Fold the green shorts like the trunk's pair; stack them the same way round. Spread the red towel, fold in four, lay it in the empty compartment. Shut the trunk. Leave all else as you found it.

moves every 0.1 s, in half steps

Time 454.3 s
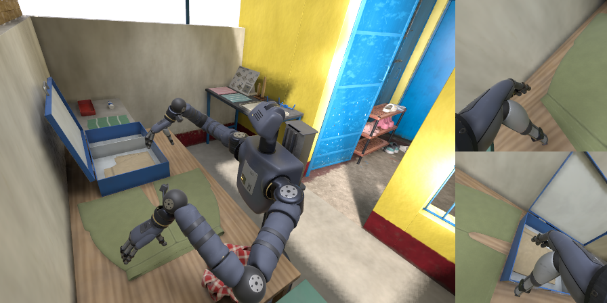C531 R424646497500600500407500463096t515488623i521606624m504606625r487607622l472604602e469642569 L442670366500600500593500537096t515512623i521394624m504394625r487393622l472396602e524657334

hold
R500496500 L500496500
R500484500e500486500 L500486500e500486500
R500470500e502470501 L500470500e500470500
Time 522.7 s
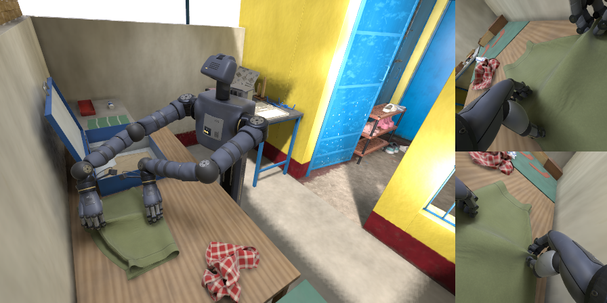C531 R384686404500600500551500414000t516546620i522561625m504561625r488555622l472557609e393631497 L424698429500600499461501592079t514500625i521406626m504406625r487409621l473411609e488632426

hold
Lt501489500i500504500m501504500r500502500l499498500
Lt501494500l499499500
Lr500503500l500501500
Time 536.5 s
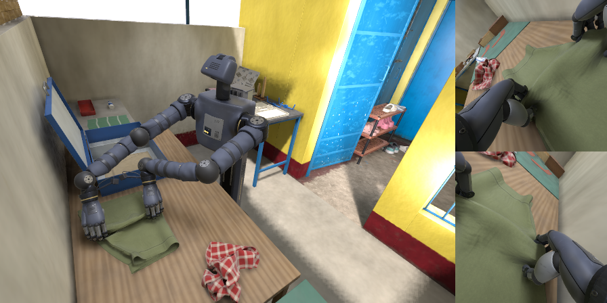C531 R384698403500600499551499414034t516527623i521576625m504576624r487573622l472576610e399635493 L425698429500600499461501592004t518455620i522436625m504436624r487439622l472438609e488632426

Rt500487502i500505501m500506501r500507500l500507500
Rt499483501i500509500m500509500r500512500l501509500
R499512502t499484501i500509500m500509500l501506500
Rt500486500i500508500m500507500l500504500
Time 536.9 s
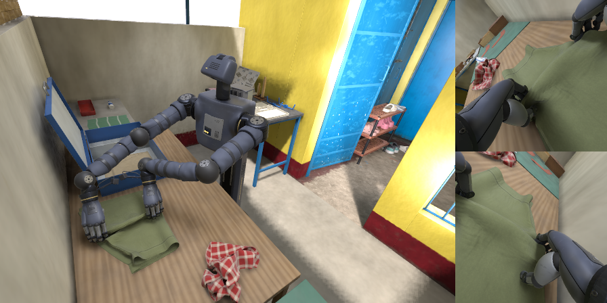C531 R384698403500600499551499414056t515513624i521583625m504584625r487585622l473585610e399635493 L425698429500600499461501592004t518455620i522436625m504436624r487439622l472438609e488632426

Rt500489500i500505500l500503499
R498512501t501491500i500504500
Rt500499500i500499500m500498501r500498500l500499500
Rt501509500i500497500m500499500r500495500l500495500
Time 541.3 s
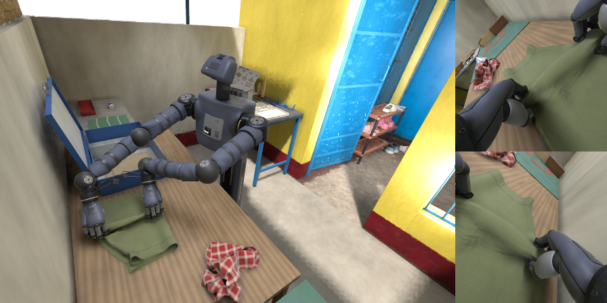C531 R384698403500600499551499414004t517542621i522561625m504561625r487557622l472558609e400635492 L425698429500600499461501592004t518455620i522436625m504436624r487439622l472438609e488632426

Ri498483494
Rt502522489i498482493l500499500
Rr501498500
Rt502523489m501492497
hold
hold
Ri500481493l500499500
hold
Rr500498499
Rm500491497
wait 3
Rr500498500
hold
hold
Ri498481493
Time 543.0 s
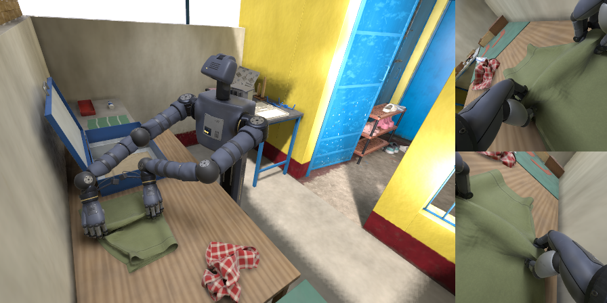C531 R384698403500600499551499414003t517542622i522561626m504560625r487556622l472557609e400635492 L425698429500600499461501592004t518455620i522436625m504436624r487439622l472438609e488632426

Rt502524488 Le498494499
R498506501e500492500 L499502502e498488499
R495490503l501499500e500478500 L499486502e500480500
R496472501r500498499e499466502 L500468500l500501500e502468501
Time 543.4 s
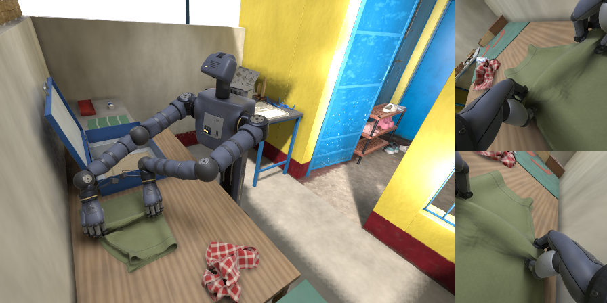C531 R384696403500600500551500414003t517542622i522560626m504559625r487555622l472556609e400633492 L424696429500600500461500592003t518455620i522437625m504437624r487440622l472438609e487629426

R499452502i498481492m500491496e492458506 L500452500m500507498e501458498
R502448501e495456505 L501450502t501481491r500501500e500456500
R499454502t502525488e498458501 L501456502e500458500
R502462501e502460501 L500462500i498517494m501507497r500502500e500460500
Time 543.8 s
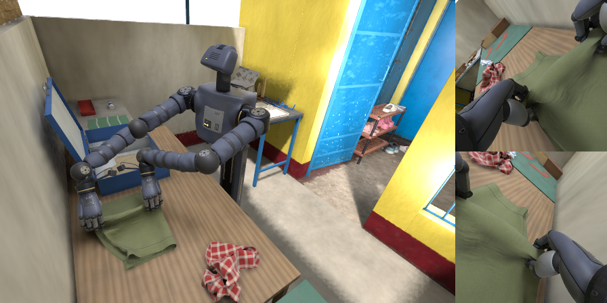C531 R384685403500600500551500414003t516542622i520560626m503559625r487555622l473556609e399624493 L425685430500600500461500592003t518455621i522437625m504437625r487440622l472439609e488620426

R501460498e502458501 L501460498t501480490m501508497l500501500e500458500
R501464498i500480493r500498500l500499500e503460497 L500464500i499518494e499462502
R500474500i500480492e508466494 L499474502e499470504
Re507482496 Le498486506
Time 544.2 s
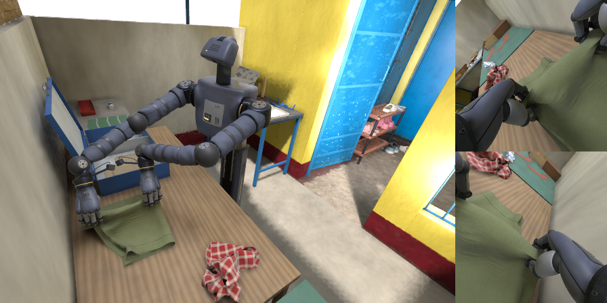C531 R384679403500600500551500414002t517542622i522560626m503559625r487554622l473555609e400616492 L424679429500600500461500592003t518455621i521437625m504438625r487441622l472440609e487612426

Rt502526487i498480492 L502500501m500508497
R500502500 Lr500502500l500501500
hold
hold
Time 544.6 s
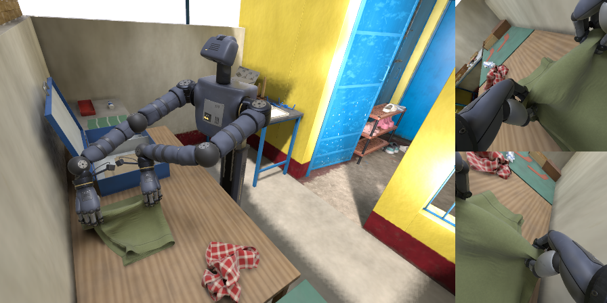C531 R384679403500600500551500414002t517542622i522560626m503559625r487554622l473555609e400615492 L425679429500600500461500592003t518455621i521437625m504438625r487442622l472441609e488612426

Li499518494
L500498500
R500494500e500494500 L500492500m501508497e500492500
R500482500e500484500 L500482500t501478489i499518493e500482500
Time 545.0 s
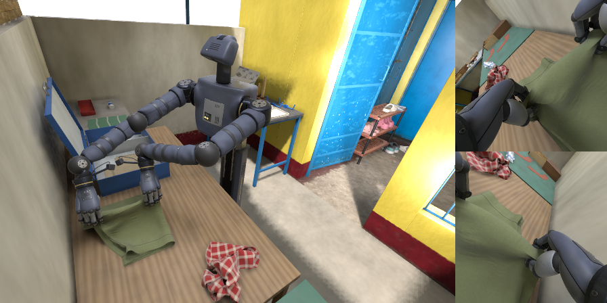C531 R384678403500600500551500414002t517542622i522560626m503559625r487554622l473555609e400615492 L424678429500600500461500592003t518456621i521437626m504438625r487442622l472441609e488611426

R500470500e500472500 L500472500e500472500
R501462502e497466503 L502462501m500509497e500464500
R501452502e495460505 L501452502i500519493r500502499l500501500e501458498
R500448500e495456505 L499448502e500454500
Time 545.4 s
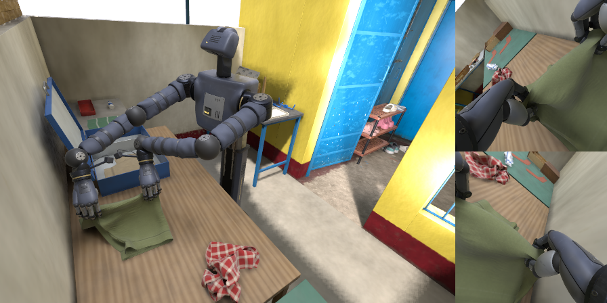C531 R384669403500600500551500414002t517542622i522560626m503559625r487553622l473555609e399607493 L425669429500600500461500592003t518456621i522437626m504438625r487443622l472442609e488604426

R500454500e498460501 L500456500i499519493e500458500
R502462501e500462500 L500464500e500462500
R502464501e500460500 L502462501e500462500
R500462500e502462499 L502462501e500462500
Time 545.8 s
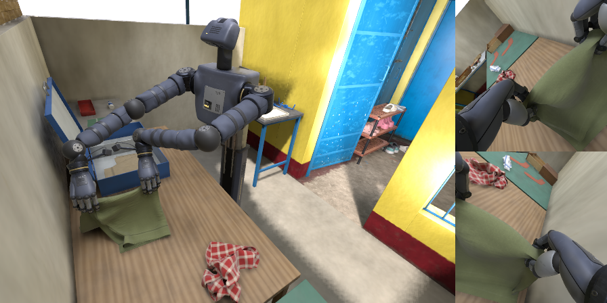C531 R384661403500600500551500414002t517542622i522560626m503559625r487553622l473555609e399599493 L425660429500600500461500592003t518456622i521437626m504439625r487443622l472442609e488595426

R500458500e500462500 L500460500t501477488e500462500
R502460501e499462502 L500460500e500464500
R500462500e500462500 L501462502e500462500
R499464502e500464500 L501464502e500464500
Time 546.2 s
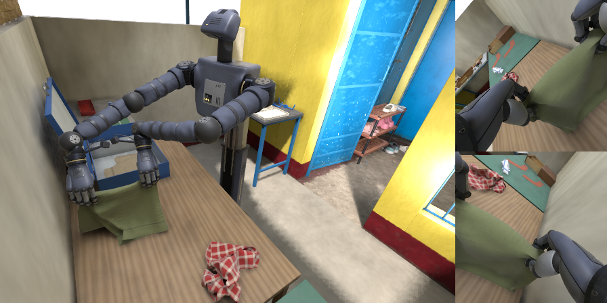C531 R384652403500600500551500414002t517542622i522560626m503559625r487553622l473555609e399590493 L425652429500600500461500592003t518456622i521437626m504439625r487443622l472442609e488587426

R500464500e502462501 L500464500e500464500
R500464500e502464499 L500464500e500464500
R502462501e500464500 L502462501e500464500
R502460501e499462502 L502460501e500462500
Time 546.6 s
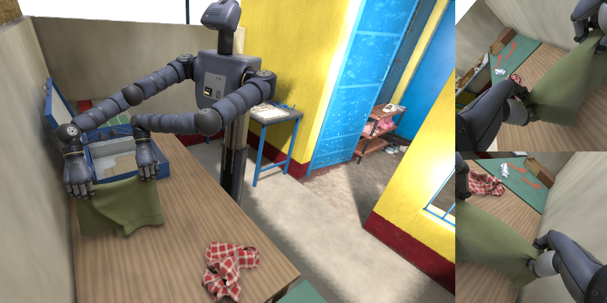C531 R384644403500600500551500414002t517542622i522560626m503559625r487553622l473555609e399583493 L425644429500600500461500592003t518456622i521437626m504439625r487443622l472442609e488579426

R499462502e500462500 L502462501e500462500
R499460502e500462500 L500460500e500462500
R500460500e500460500 L500460500e500460500
R502462501e501462498 L500464500e500462500
